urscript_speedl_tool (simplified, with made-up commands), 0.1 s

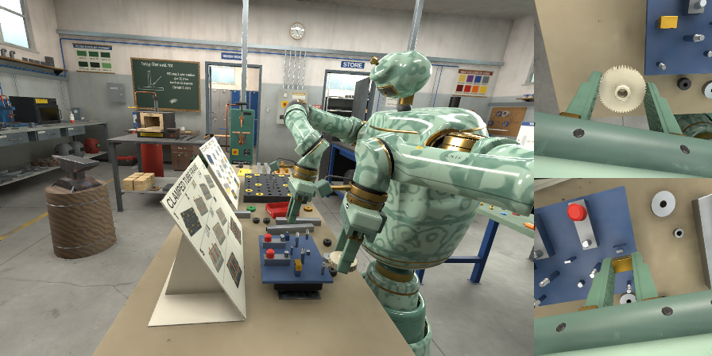R 84 296 647, -19 98 -3, -8 1 100, 21. L 163 276 426, -19 98 2, 18 1 98, 51. Base. Camera 1264, 1 27 96, 100 -5 0

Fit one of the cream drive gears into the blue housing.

right: speedl(in_tool([0.015, -0.014, 0.035, 0.00, 0.00, 0.00]), a=5)
right: rq_move(254)
left: speedl(in_tool([0.000, 0.000, 0.000, 0.00, 0.00, 0.00]), a=5)
left: rq_move(160)
set_base([0.000, 0.000, 0.00])
